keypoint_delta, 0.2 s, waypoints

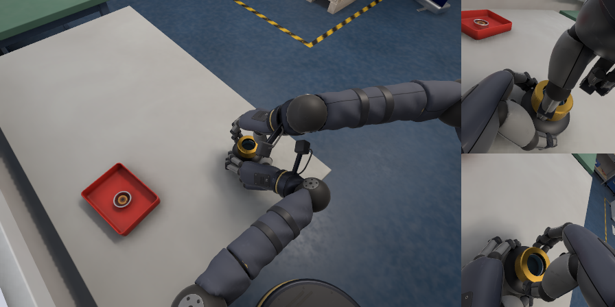R 63 544 352, 0 100 -1, -75 0 66, 53, tips 15 13 124, 24 80 125, 6 81 125, -11 43 56, -22 42 51. L 65 586 342, -8 59 80, 99 0 10, 78, tips 15 -1 125, 24 -95 125, 6 -94 125, -10 -43 56, -22 -42 51. Camera 1458, 2 86 51, 100 -3 0

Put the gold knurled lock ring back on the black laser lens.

R500501500466500495533500507t502519498i498491500m500490498r500500500l500500500 L500501501484500498514499501t502453492i498526499m499522497r499500500l501500500
